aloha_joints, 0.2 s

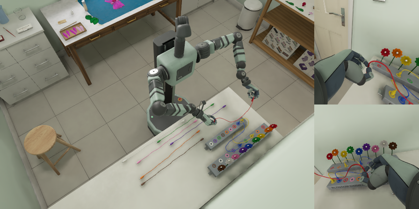R joints 110 33 44 125 -6 51 4, 513 -9 173, 31 81 -50, 94 -35 1, 0, tips 15 30 91, 16 45 92, 6 37 57, -9 35 50. L joints 111 85 47 121 3 35 -14, 543 333 169, 66 -56 -50, -65 -76 1, 0, tips 14 -30 91, 16 -45 92, 6 -37 56, -8 -35 50. Torso joints 683. Base. Camera 859 -705 1570, -43 27 -86, 57 82 -3
[1.936, 1.483, 0.829, 2.111, 0.046, 0.610, -0.238, 0.00, 0.014, -0.030, 0.091, 0.016, -0.045, 0.092, 0.006, -0.037, 0.056, -0.008, -0.035, 0.050, 1.927, 0.573, 0.765, 2.175, -0.103, 0.894, 0.070, 0.00, 0.015, 0.030, 0.091, 0.016, 0.045, 0.092, 0.006, 0.037, 0.057, -0.009, 0.035, 0.050, 0.683, 0.000, 0.000, 0.000]

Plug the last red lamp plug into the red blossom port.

[1.916, 1.385, 0.821, 2.026, 0.032, 0.594, -0.176, 0.00, 0.015, -0.034, 0.089, 0.017, -0.042, 0.090, 0.006, -0.037, 0.055, -0.008, -0.035, 0.050, 1.910, 0.550, 0.764, 2.133, -0.124, 0.855, 0.054, 0.01, 0.015, 0.034, 0.089, 0.017, 0.041, 0.090, 0.006, 0.037, 0.057, -0.009, 0.035, 0.050, 0.683, 0.000, 0.000, 0.000]
